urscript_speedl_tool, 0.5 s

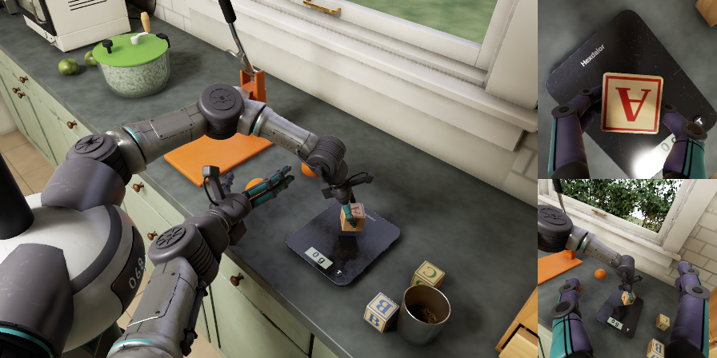R -18 394 445, 45 7 89, 83 -39 -39, 83, tips 0 -50 96, 8 49 97, -8 49 97. L 178 669 635, 40 92 -1, -3 0 -100, 40, tips 0 28 96, 8 -23 97, -8 -22 97. Camera 748, 0 67 75, 100 0 0

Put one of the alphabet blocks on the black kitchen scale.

speedl(in_tool([0.000, 0.000, 0.000, 0.00, 0.00, 0.00]), a=5) # right
rq_move(0) # right
set_thumb([0.000, 0.000, 0.000]) # right
set_index([0.000, 0.000, 0.000]) # right
set_middle([0.000, 0.000, 0.000]) # right
speedl(in_tool([-0.023, -0.002, 0.051, 0.00, -0.02, 0.00]), a=5) # left
rq_move(179) # left
set_thumb([0.000, 0.000, 0.000]) # left
set_index([0.000, 0.000, 0.000]) # left
set_middle([0.000, 0.000, 0.000]) # left
